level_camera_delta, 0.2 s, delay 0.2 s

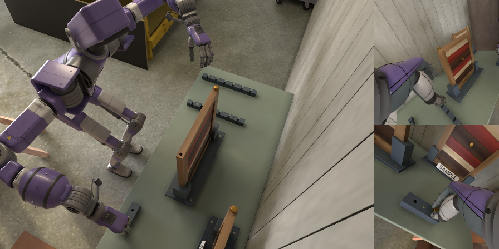R -242 1025 212, 0 100 0, 91 0 -43, 8, tips 15 35 124, 21 58 126, 4 58 126, -12 51 122. L 39 774 788, -1 92 -39, -58 31 76, 58, tips 15 -10 124, 21 -84 126, 4 -84 126, -13 -84 122. Base. Camera 1818, 0 85 53, 100 0 0

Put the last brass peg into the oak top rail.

R500478500500500500492t502518494i499488496m500495498r500499500 L500500500500500500501t500500500i500501500m500501500r500499500
